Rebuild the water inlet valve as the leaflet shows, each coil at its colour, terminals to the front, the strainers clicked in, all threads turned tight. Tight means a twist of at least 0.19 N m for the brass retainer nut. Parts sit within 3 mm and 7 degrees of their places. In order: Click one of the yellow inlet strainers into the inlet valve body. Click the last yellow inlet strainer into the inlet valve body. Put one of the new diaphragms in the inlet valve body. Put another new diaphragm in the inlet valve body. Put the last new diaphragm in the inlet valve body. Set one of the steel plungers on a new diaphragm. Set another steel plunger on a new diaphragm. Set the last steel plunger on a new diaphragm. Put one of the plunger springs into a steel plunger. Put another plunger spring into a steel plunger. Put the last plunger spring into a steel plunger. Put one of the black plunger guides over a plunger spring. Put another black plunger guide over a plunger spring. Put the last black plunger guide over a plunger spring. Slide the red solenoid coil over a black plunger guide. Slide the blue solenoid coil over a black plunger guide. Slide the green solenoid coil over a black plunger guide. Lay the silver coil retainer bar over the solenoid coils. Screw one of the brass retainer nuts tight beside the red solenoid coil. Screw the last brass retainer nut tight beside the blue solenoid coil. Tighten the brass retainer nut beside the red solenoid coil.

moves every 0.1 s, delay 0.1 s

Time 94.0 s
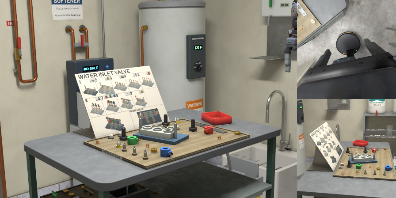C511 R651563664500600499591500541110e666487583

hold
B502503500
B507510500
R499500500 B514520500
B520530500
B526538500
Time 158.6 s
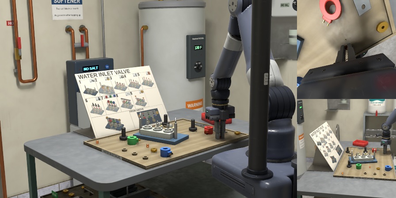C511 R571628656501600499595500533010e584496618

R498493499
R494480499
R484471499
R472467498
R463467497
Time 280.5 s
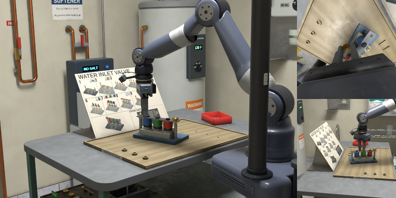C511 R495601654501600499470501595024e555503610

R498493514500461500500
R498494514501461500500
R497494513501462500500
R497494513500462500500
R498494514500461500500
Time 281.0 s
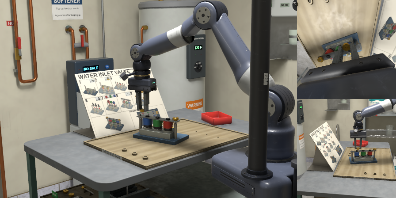C511 R493598662501600500414501551024e553506613

R498495514500461500500
R498495514500461501500
R498497514500462501500
R498500513500462500500
R498503512500464500500
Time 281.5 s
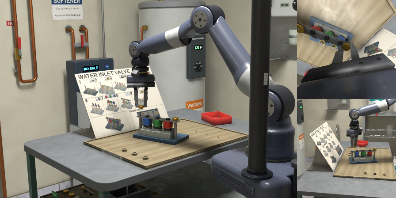C511 R491597670501600499402500479024e552510618

R498505510501470500500
R499504508501478500500
R501502504500488500500
R501500501
hold
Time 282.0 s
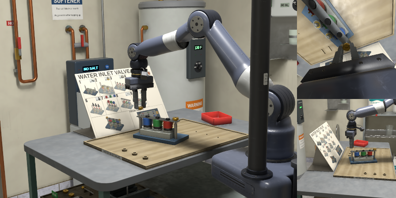C511 R490599674501600500415500447024e550512620

hold
hold
hold
R502499499
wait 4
R502501499
R501504499
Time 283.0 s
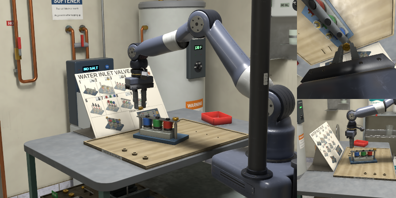C511 R491599673501600500415500447024e550512620

R501505500
R501504500
R502504500
R502505499
R502505499
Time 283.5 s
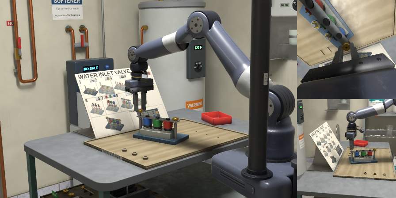C511 R491603673501600500415500447024e549513621

R501504499
R501504500
R501503500
hold
R502500499
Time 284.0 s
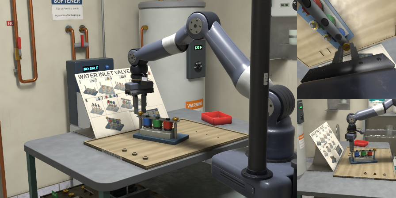C511 R490605673501600500415500447024e549514621

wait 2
R502500499500522500504
R502500499500545500500
R502500499500553500500
R501500499500554500500
R501500499500554501500
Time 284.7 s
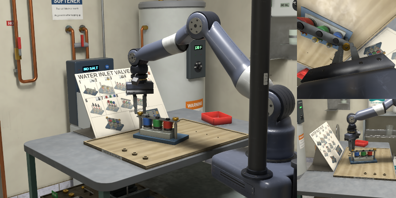C511 R491605673501600500400501509024e549514621

R501500499500554501500
R501500499500554500500
R500500499500554500500
R500500500500554501500
R500500500500554501500
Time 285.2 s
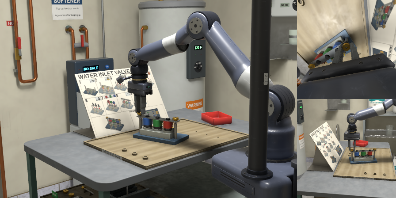C511 R491605673501600500456501590024e549514621

R500500500500553501500
R500500500500554501500
R500500500500554501500
R500500501500554500500
R500500501500554500500
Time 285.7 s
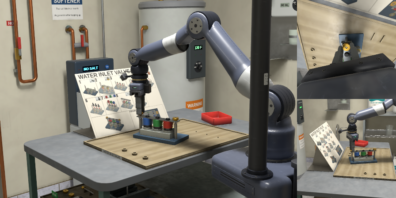C511 R491605673501600499554500584024e549514621

R500500501501554501500
R500500501501554501500
R500499501501554500500
R501499501500555500500
R501499502500554501500
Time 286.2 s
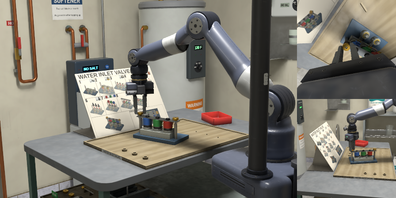C511 R491605673501600499600499497024e549514621

R501499502501554501500
R501499502501554500500
R501499501501554500500
R502499501501554500500
R502499501501554500500
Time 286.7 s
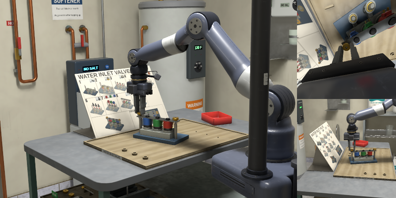C511 R490605673501600499549499413024e549514621

R502499501500554500500
R502499501500554500500
R502499500501550500500
R502499500501531500500
hold
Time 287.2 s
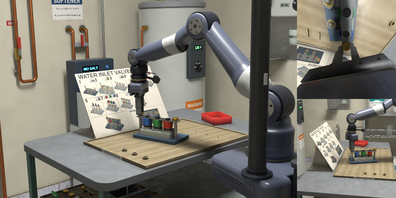C511 R490605673500600499457500410024e549514621

R502499500500502500500
hold
hold
R502499500500499500510
R502499500500499500508
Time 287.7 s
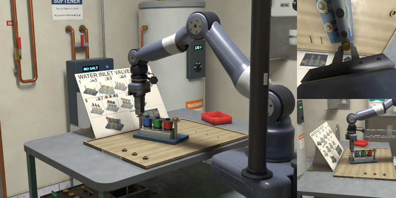C511 R490605673500600499454499411024e549514621

hold
hold
hold
hold
R501499499500496500500
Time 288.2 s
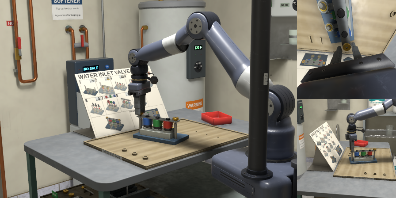C511 R491605673500600499454499411032e549514621

R501499499501476500500
R501499499501454500500
R501499499500443500500
R501499500500442500500
R502499500500442500500
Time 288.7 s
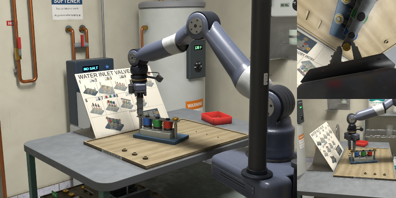C511 R490605673501600500532500405032e549514621

R502499500500442500500
R501499500500441500500
R501499499500442500500
R501499499500442500500
R501499500500442500500
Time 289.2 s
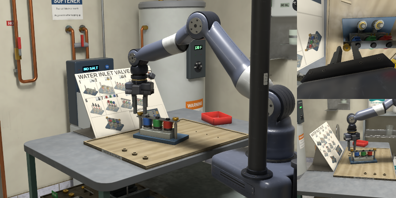C511 R491605673500600500599500486032e549514621

R501500500500442500500
R502500499500443500500
R502499499500442500500
R501498500500442500500
R501499500500442500500
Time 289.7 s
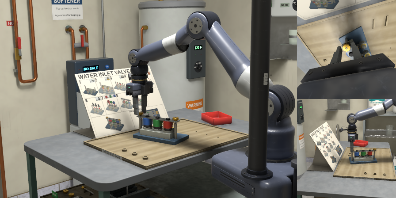C511 R491605673500600499557500582032e549514621

R502500499500442500500
R502499499500442500500
R501499500501441500500
R501499500501442500500
R501499499500442500500
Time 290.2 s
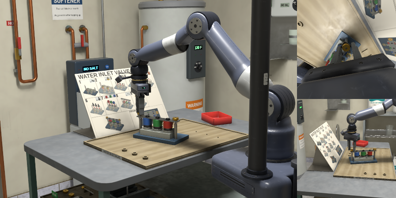C511 R491605673500600500451500587032e549514621

R501499499500442500500
R502499500500443500500
R502499500500442500500
R501499500500442500500
R501499499500442500500
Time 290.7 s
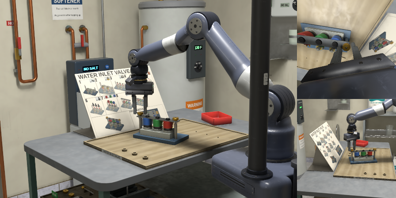C511 R491605673501600499400501496032e549514621

R501499499500446500500
R502499499500467500500
hold
R501499500500498501500
R501499500
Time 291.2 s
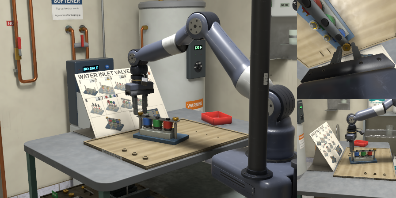C511 R491605673501600499416500446032e549514621

hold
R501499499501501500486
hold
R501499500500500500500
hold
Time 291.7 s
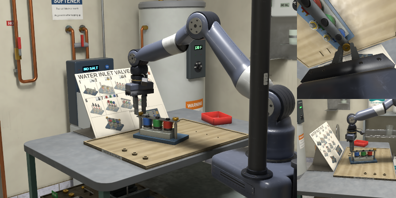C511 R491605673501600500415500447024e549514621

R501499500500504500500
R501499500500523500493
R501499500500543501504
R501499500500552501500
R501499500500553500500
